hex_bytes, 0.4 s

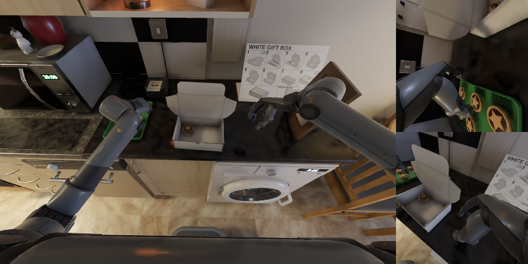R 224 425 381, -39 91 -17, -18 11 98, 36, tips 17 21 124, 26 73 124, 6 73 125, -13 41 66. L -274 499 489, -44 82 36, -64 0 -77, 46, tips 16 -4 123, 27 -88 125, 6 -44 75, -13 -40 67. Base. Head 1 52. Camera 589, 0 79 61, 100 0 0

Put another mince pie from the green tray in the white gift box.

800800800800800800A0C800800800800800800800800800800800800497965B1E6BB7FA62986A800800800800800800800800800800800800800800800800800
